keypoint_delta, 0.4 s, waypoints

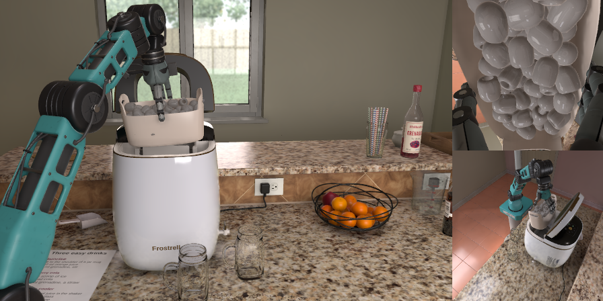R -169 151 1042, 11 97 22, -10 -21 97, 106, tips 0 -64 121, 19 60 122, 0 61 123, -19 61 123. Camera 600, 0 25 97, 100 0 0

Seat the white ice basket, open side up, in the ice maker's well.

R499497499500499510502502491t500538506i500478504m500482505r500481505
